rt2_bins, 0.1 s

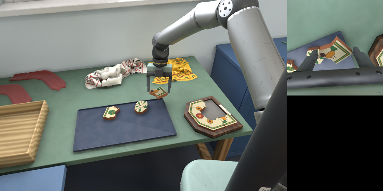R 513 301 79, -26 2 -97, -6 -100 0, 85. Base. Camera -227 289 650, 77 9 -63, 9 -100 -3

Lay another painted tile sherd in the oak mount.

0 126 109 127 127 128 156 81 128 128 128
